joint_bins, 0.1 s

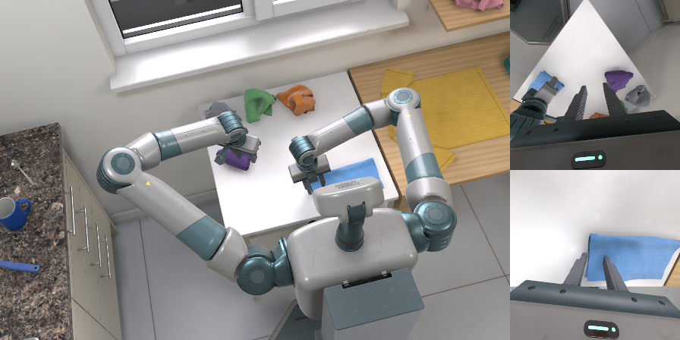R joints 84 16 -99 117 -97 93 102, 453 -34 804, -1 -17 -98, 0 -98 17, 40. L joints 131 43 -124 128 101 -59 41, 519 181 1001, 21 -15 -97, 57 82 0, 40. Torso joints 636. Base. Camera -485 254 2536, 52 -5 -85, -22 -97 -8

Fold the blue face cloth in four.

128 128 128 128 127 128 128 80 128 128 128 128 128 128 128 79 128 128 128 128
